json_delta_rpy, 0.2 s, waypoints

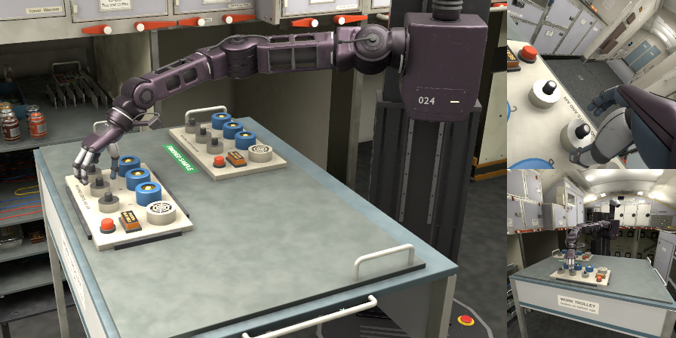R 387 -730 868, 12 -10 -99, 77 -62 16, 58, tips 12 5 104, 20 75 105, 5 75 105, -8 33 56, -18 33 50. Base. Camera 1551 -211 1438, -90 -14 -41, -16 99 0

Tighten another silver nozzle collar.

{"arm": {"position": {"x": -0.2, "y": 0.1, "z": 0.1}, "grip": 0.72, "thumb": {"thumb_x": -0.1, "thumb_y": -0.5, "thumb_z": 0.1}, "index": {"index_x": 0.0, "index_y": 0.3, "index_z": 0.4}, "middle": {"middle_x": -0.2, "middle_y": 0.3, "middle_z": -0.2}, "ring": {"ring_x": 0.0, "ring_y": 0.3, "ring_z": -0.7}, "little": {"little_x": 0.5, "little_y": 0.0, "little_z": -0.7}}, "base": {"forward": 0.1, "left": 0.1, "turn_left": 0.0}}
